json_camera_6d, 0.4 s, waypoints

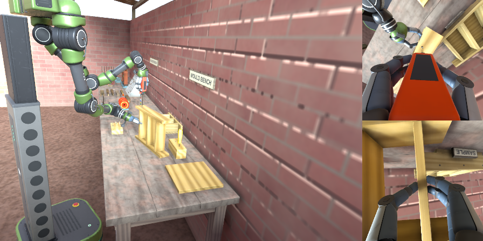R -317 16 1760, 65 35 67, -60 -30 74, 11, tips 0 -15 144, 12 14 146, -12 14 146. L -282 -234 1687, -7 95 32, 54 -23 81, 35, tips 0 26 144, 12 -27 146, -12 -26 146. Base. Camera 745, 8 -95 -31
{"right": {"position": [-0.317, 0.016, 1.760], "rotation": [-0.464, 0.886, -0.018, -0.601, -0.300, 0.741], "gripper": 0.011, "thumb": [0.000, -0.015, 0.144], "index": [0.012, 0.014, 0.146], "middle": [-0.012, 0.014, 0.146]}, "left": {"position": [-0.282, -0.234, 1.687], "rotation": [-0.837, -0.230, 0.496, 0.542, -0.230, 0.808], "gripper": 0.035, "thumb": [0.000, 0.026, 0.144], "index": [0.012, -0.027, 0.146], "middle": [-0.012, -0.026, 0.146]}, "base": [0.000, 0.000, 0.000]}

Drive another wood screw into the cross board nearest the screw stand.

{"right": {"position": [-0.316, 0.016, 1.760], "rotation": [-0.463, 0.886, -0.021, -0.601, -0.297, 0.742], "gripper": 0.000, "thumb": [0.000, 0.013, 0.128], "index": [0.012, -0.013, 0.134], "middle": [-0.012, -0.011, 0.134]}, "left": {"position": [-0.284, -0.220, 1.691], "rotation": [-0.833, -0.239, 0.498, 0.547, -0.224, 0.807], "gripper": 0.020, "thumb": [0.000, -0.006, 0.130], "index": [0.012, 0.000, 0.137], "middle": [-0.012, 0.000, 0.137]}, "base": [0.000, 0.000, 0.000]}
